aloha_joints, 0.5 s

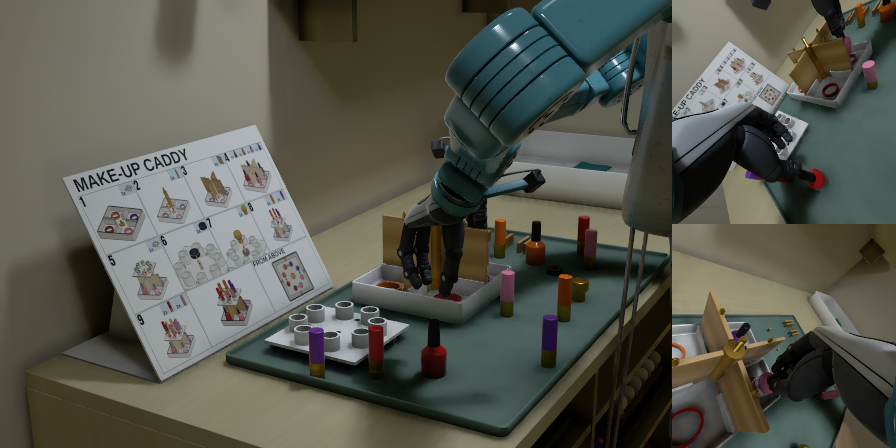R joints 50 4 -84 83 22 -114 133, 404 -51 121, 0 0 -100, 50 -87 0, 8, tips 14 33 124, 24 55 126, 6 57 125. L joints 39 69 -83 126 13 -45 62, 336 237 128, 0 0 -100, -92 39 0, 30, tips 15 -24 124, 24 -69 125, 6 -69 126. Torso joints 468. Base. Camera -208 1301 562, 52 -80 -28, -84 -54 -2
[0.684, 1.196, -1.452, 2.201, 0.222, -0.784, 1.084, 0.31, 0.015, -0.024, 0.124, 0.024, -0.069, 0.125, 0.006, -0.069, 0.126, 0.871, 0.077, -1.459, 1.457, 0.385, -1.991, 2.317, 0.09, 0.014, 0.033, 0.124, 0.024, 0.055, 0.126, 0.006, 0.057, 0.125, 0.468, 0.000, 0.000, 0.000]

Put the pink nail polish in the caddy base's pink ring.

[0.598, 1.222, -1.446, 2.155, 0.115, -0.727, 1.171, 0.31, 0.015, -0.024, 0.124, 0.024, -0.069, 0.125, 0.006, -0.069, 0.126, 0.872, 0.078, -1.461, 1.457, 0.383, -1.988, 2.316, 0.00, 0.015, 0.038, 0.123, 0.023, 0.052, 0.124, 0.006, 0.053, 0.124, 0.468, 0.000, 0.000, 0.000]
